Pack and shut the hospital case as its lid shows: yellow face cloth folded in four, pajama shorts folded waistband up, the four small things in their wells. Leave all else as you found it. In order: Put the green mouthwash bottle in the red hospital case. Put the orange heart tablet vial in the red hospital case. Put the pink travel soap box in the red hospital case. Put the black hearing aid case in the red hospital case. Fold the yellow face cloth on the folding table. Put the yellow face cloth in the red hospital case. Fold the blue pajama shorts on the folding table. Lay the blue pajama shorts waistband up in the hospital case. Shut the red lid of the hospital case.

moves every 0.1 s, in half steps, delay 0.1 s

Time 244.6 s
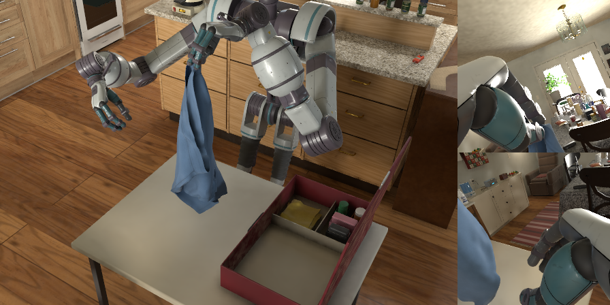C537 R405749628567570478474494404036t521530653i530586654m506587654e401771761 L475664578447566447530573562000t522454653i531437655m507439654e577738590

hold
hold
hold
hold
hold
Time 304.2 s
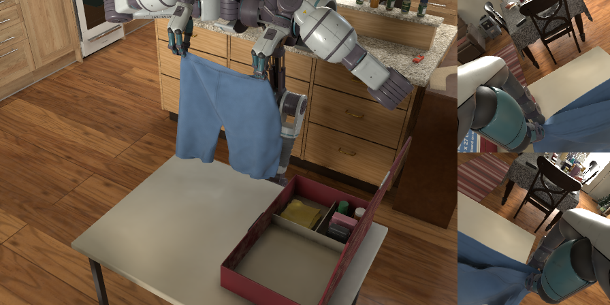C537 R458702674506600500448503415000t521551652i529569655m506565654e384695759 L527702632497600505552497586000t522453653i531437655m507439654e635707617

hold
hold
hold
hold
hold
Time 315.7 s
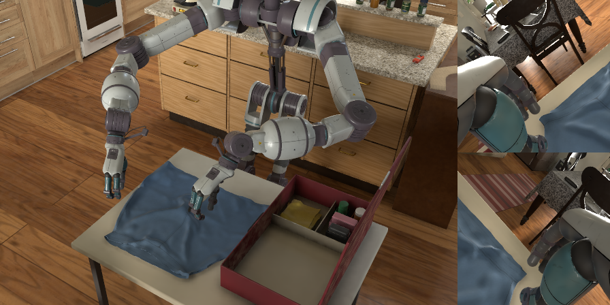C537 R402798591498600494488493401034t521531653i530586654m506586655e398734734 L482789560492599490568512572035t521470653i530414655m506415654e615740618

R513494530504480499500 L541486568503512499500
R514500533504480499500 L543490571505512498500
R512498532504482499500 L543488569505512498500
R512496532503482497500 L541486568503512499500
R512498532503480497500e489492519 L541486568503512499500
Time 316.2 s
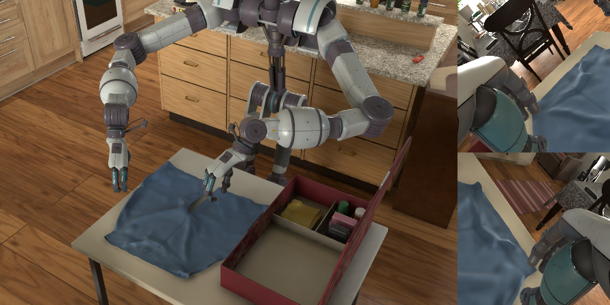C537 R405797599499600497505497400034t521531653i530586654m506586655e395733740 L493785578492599492575511565035t521470653i530414655m506415654e630738622

R512498532504480499500 L541486570503512499500
R513494530504482499500 L541486568503512499500e552476515
R514498531504482499500 L542488566503512497500
R509498527504484499500 L535488555503510497500
R508500518503488499500 L526494541504508499500
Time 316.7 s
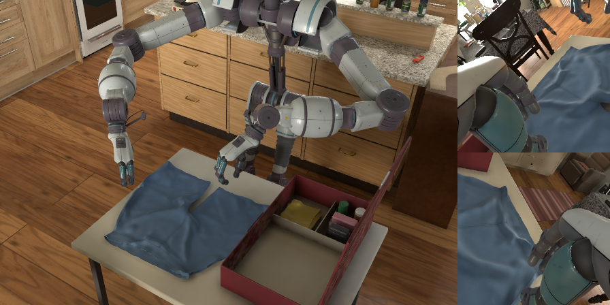C537 R408796607499600500521500402034t521531653i530586654m506586655e393731745 L503781595493600494582509557035t521470653i530414655m506415654e643733626

R504500508 L512498521
hold
hold
hold
R504500499500496500500 L494502517501506498500t500498500i500502500m500501500
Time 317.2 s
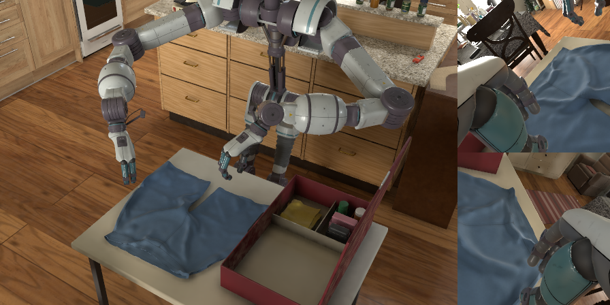C537 R409796608500600500524500403034t521531653i530586654m506586655e393731745 L504781597493600495583509556035t521470653i530414655m506415654e645732627

R508502496500492500500 L488506538499512497500t500497500
R513506492501486498500 L480510561499518497500t501492499i500506499m500502500
R517508489501482498500 L475514576501524498500t500501500i500501500m500499500
R519508490500480500500 L470514583501526498500t500496499i500504499m500502499
R519506490500482500500 L470514585501526498500t499502500i500498500m500501500e477510492
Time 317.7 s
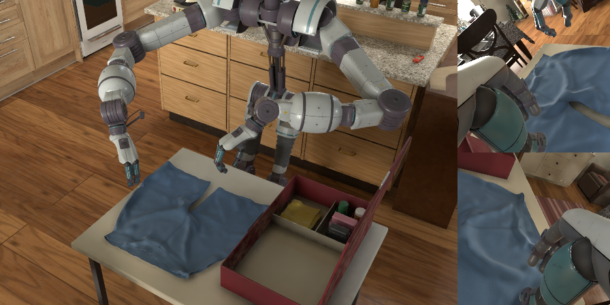C537 R412797607500600500536500407034t521531653i530586654m506586655e394733742 L499783613494600496591507541028t522466653i530419654m506416654e642735626

R519506490500482500500 L471514585501526496500t500502501
R519506490500480500500 L471514585503528497500
R519508490500480500500 L471514585503528499500
R519508490500480500500 L472516583501528498500
R521508488500480500500 L472516583501526498500
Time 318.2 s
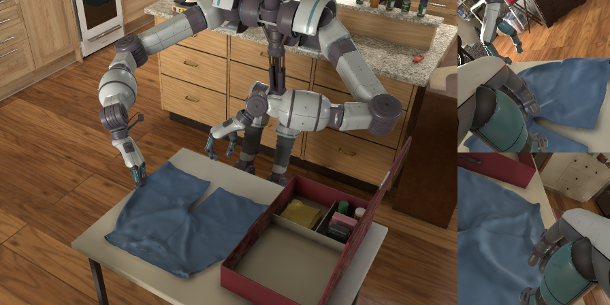C537 R417799604500600500552500414034t521531653i530586654m506586655e397735736 L492787634495600497598505518030t522468653i530417654m506417654e634739624

R519506490500482500500e511500474 L470514585501526496500
R519508490500482500500 L471514585501528496500
R516506491500480500500 L472514583501528498500e451514489
R519508490500480500500 L471514585503526499500e448514490
R521508488500480500500 L470514585503526497500
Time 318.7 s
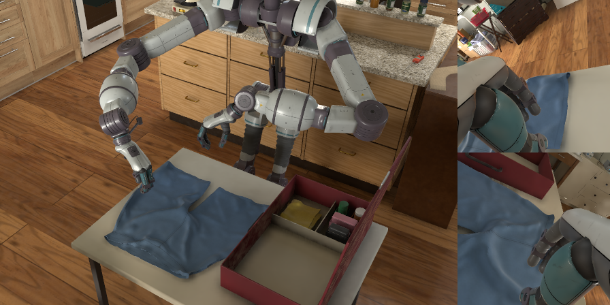C537 R422801602500600500566500424034t521531653i530586654m506586655e401737730 L485791656497600498600503494030t522468654i530417654m506417654e622744621

R519504488500482500500 L470514585501528496500
R519508490501482498500 L471516585501528498500
R518508492500480500500 L471516585501526498500
R519506490500480500500 L473512582501526498500
R514504490502484501500 L478510568501522498500
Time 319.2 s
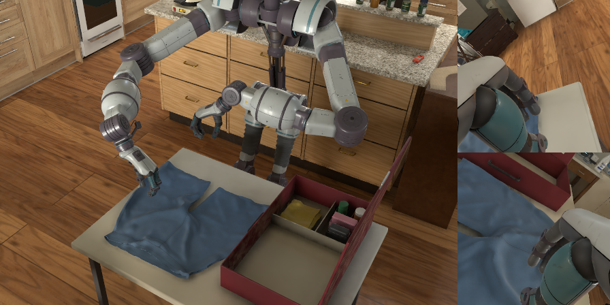C537 R427803599500600500578500437034t521531653i530586654m506586655e406738723 L477795678500600499596500471030t522468654i530417654m506417654e605749621

R511504493502490501500 L484508550503516499500
R506504496500494500500 L491504524
R503500499 L497502509
L499500502500500500500
L500500500
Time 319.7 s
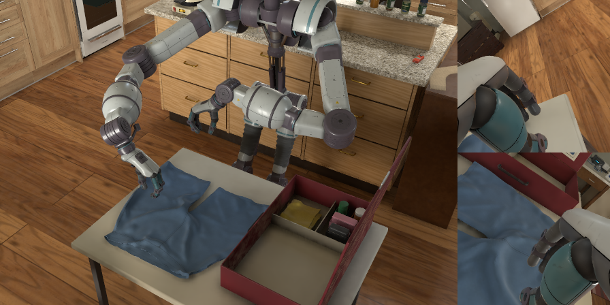C537 R428803598500600500581500441034t521531653i530586654m506586655e407738720 L475796685500600500593500464030t522468654i530417654m506417654e599751621

B501500500
B508496500
B520491500
B534484500
B546479500
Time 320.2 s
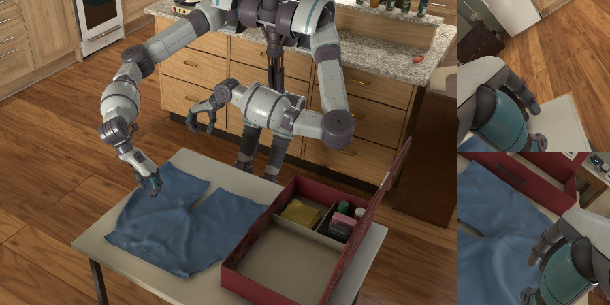C537 R423802594499600500581500441034t521531653i530586654m506586655e401738716 L470795681499600499593500464030t522468654i530417654m506417654e593751617

B553475500
B555474500
B551476500
B542481500
B530487500
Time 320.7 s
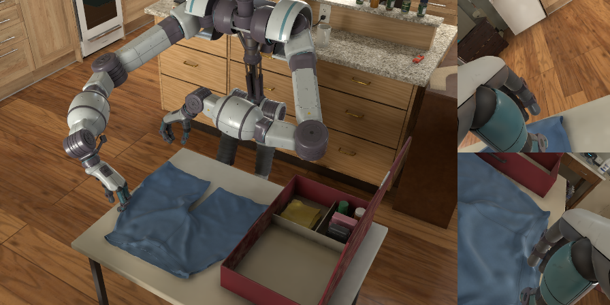C537 R397804577501600501581500441034t521531653i530586654m506586655e377738700 L444796664501600500593499464030t522468654i530417654m506417654e569751601

B515493500
hold
hold
hold
hold
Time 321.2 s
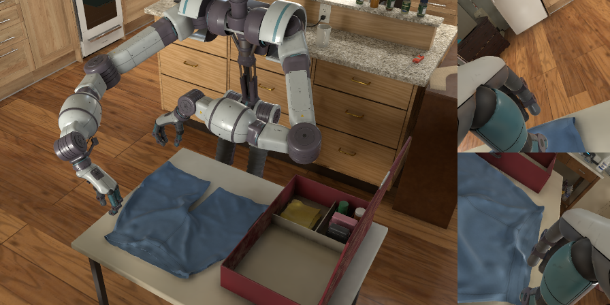C537 R395802576500600500581500441034t521531653i530586654m506586655e374738698 L442795663500600499593500464030t522468654i530417654m506417654e566751599

hold
hold
hold
hold
hold
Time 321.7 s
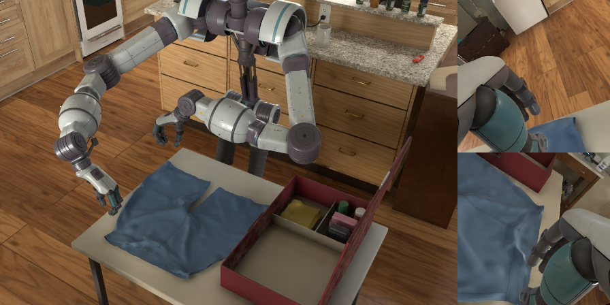C537 R394803575500600500581500441034t521531653i530586654m506586655e374738698 L441796662500600500593500464030t522468654i530417654m506417654e566751598

hold
R499508497500498500500 L496512501500502500500
R499516497 L490524503500506500500
R501526498500496500500 L484540509500510500500
R501530496500494500500 L481548510500512500500
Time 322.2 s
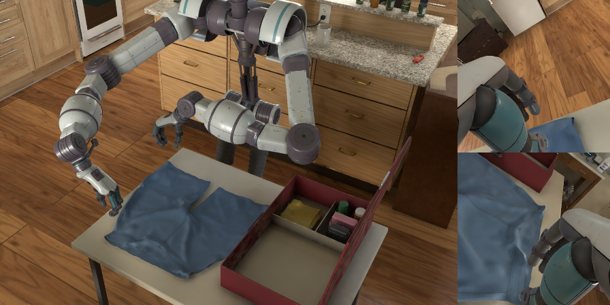C537 R394806575500600500582500442034t521531653i530586654m506586655e375740697 L440800663500600499592500460030t522468654i530417654m506417654e564753599

R501534496500494500500 L481554512500514500500
R499536496500494500500 L481554510500514500500
R499538496499492502500 L481556510502514501500
R501540496 L483556511502512501500
R501546498500496500500 L489558507500508500500
